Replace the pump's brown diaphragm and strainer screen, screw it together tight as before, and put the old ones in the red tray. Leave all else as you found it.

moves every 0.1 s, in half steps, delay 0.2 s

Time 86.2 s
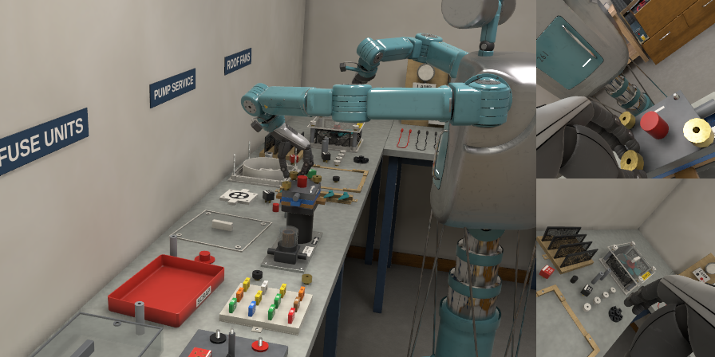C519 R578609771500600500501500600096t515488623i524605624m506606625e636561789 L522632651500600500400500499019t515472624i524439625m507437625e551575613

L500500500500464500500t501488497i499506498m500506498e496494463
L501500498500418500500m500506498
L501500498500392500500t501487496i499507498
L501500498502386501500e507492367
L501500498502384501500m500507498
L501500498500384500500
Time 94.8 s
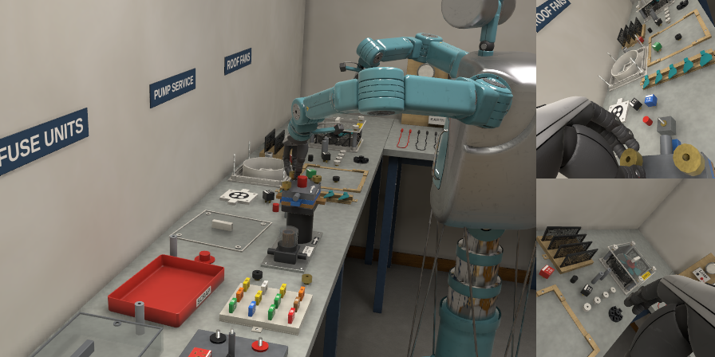C519 R578609771500600500501500600096t515488623i524605624m506606625e636561789 L522632651500600500538500407016t515468624i524438625m506435625e559559568

L501500498500430500500
L501500498500416500500
L500502500497398501500
L500502500497386501500e468504580
L500500500499384502500
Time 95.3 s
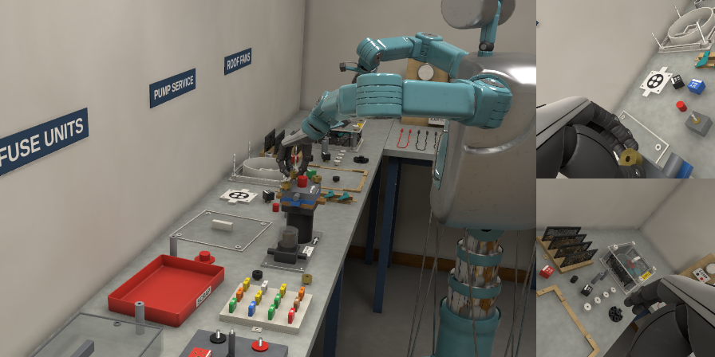C519 R578609771500600500501500600096t515488623i524605624m506606625e636561789 L522632651501600501585499448016t516467624i523437625m506435625e558563569

L498500499499384502500e474508605
L500500500498384499500
L501500498498384499500e488510602
L501502498498384499500e497488601
L501502498498384499500t498490497i499507498e506468601
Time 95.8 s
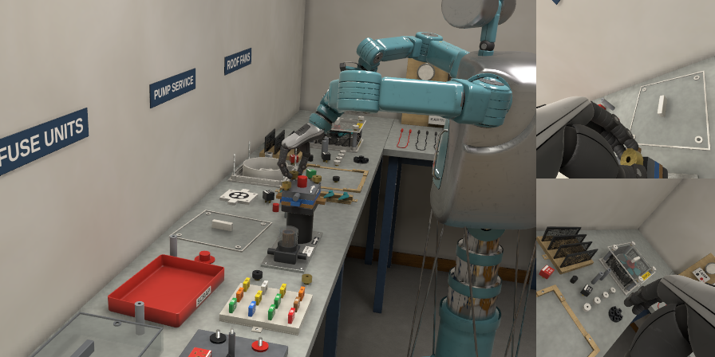C519 R578609771500600500501500600096t515488623i524605624m506606625e636560789 L522632652500600501588499547016t517468624i523438625m506437625e551565592

L501498498497388501500e509484585
L501496498497416501500
L502494501500454500500t497488496i500505498m500506497
L502494501500482500500
hold
